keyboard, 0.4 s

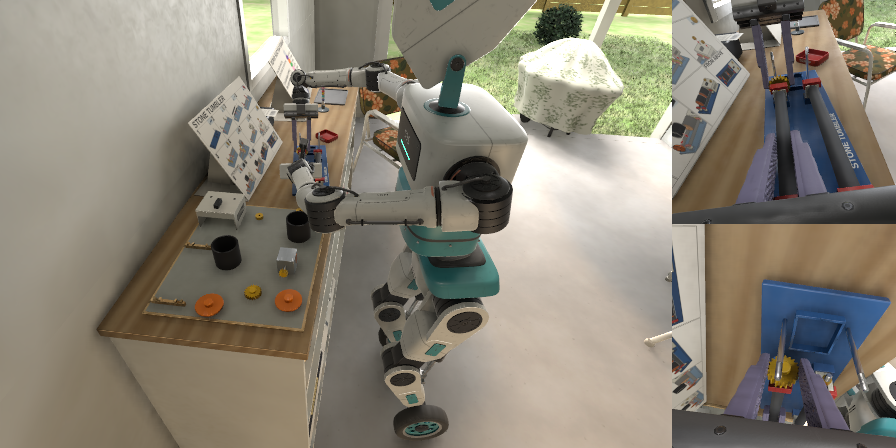R -114 703 1288, 3 82 -57, 100 0 6, 39. L -104 698 1128, -6 50 86, 100 0 7, 19. Base. Camera 750, 1 64 77, 100 -2 0

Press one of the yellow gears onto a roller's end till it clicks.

R> d1 f1 s8 x10 L> a1 w8 x19
